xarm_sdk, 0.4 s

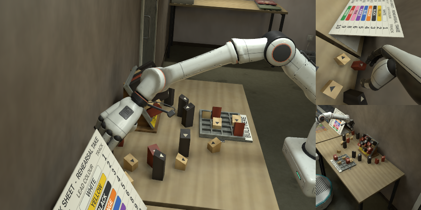R 874 131 130, 41 -22 -88, 43 90 -2, 65, tips 21 23 177, 34 109 178, 9 110 178, -14 57 94, -30 56 85. Base. Camera 698 1163 814, 1 -90 -44, -100 -4 6
arm.set_servo_cartesian([873.9, 131.4, 130.3, -178.9, 27.8, 154.8])
arm.set_gripper_position(403)
arm.move_thumb(21.1, 23.5, 176.6)
arm.move_index(34.1, 109.1, 178.3)
arm.move_middle(8.6, 109.7, 177.5)
arm.move_ring(-14.0, 56.9, 93.7)
arm.move_little(-30.0, 55.6, 85.1)
base.move(0.0, 0.0, 0.0)

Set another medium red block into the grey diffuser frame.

arm.set_servo_cartesian([905.5, 160.5, 116.3, -180.0, 29.9, 159.0])
arm.set_gripper_position(405)
arm.move_thumb(21.0, 23.7, 176.6)
arm.move_middle(8.6, 108.8, 177.5)
arm.move_ring(-14.1, 57.0, 93.1)
arm.move_little(-29.6, 55.6, 85.0)
base.move(-0.2, -0.2, 0.0)
